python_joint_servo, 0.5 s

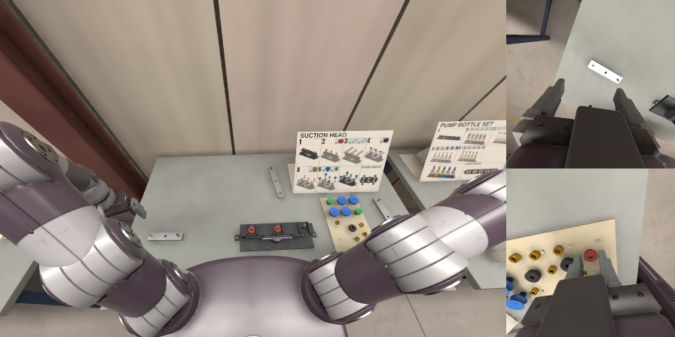R joints 70 25 39 110 -1 7 22, 158 -460 34, -1 1 -100, -100 1 1, 32. L joints 44 17 8 121 0 35 -27, 296 412 190, 0 -1 -100, 29 -96 1, 94. Torso joints 765. Base. Camera 17 -4 785, 63 -3 -78, -5 -100 0
right.servo_j([1.224, 0.432, 0.676, 1.918, -0.020, 0.122, 0.375])
right.gripper.move(0.032)
left.servo_j([0.760, 0.304, 0.139, 2.106, 0.007, 0.602, -0.466])
left.gripper.move(0.094)
torso.move(0.765)
base.move(0.000, 0.000, 0.000)

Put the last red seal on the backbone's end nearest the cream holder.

right.servo_j([1.224, 0.464, 0.692, 1.899, -0.007, 0.089, 0.361])
